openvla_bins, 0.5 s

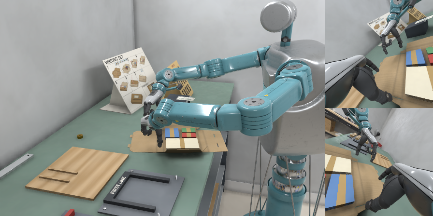R -40 56 1363, 3 100 6, -66 6 -75, 49, tips 16 3 124, 15 90 125, 6 44 74. L -40 116 1200, 3 79 61, 66 44 -61, 49, tips 15 -3 124, 15 -91 125, 6 -44 74. Base. Camera 583, -1 -94 -35

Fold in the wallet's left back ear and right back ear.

125 146 144 128 128 128 131 128 128 128 128 128 128 128 128 128 125 153 127 128 128 128 130 128 128 128 128 128 128 128 128 128 128 128 128
